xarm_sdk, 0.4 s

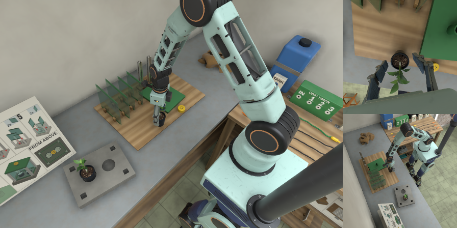R 462 -14 77, -1 0 -100, 46 -89 -1, 85. Base. Camera 35 426 869, 39 -48 -78, -73 -69 6
arm.set_servo_cartesian([462.2, -14.2, 77.4, -179.7, 0.5, 27.1])
arm.set_gripper_position(522)
base.move(0.0, 0.0, 0.0)

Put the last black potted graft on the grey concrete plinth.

arm.set_servo_cartesian([462.1, -14.2, 75.2, -179.8, 0.3, 27.1])
arm.set_gripper_position(275)
base.move(-0.1, 0.2, 0.0)
